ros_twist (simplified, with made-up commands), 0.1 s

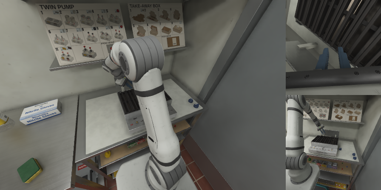R 584 -5 1088, 7 -52 -85, -56 68 -47, 22. Base. Camera 1 121 1542, 68 -25 -68, -35 -94 0

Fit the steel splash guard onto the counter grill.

twist: {linear: {x: 0.071, y: 0.137, z: -0.014}, angular: {x: -0.85, y: 0.47, z: 0.64}}
gripper: {position: 0.022}
cmd_vel: {linear: {x: 0.000, y: 0.000}, angular: {z: 0.00}}
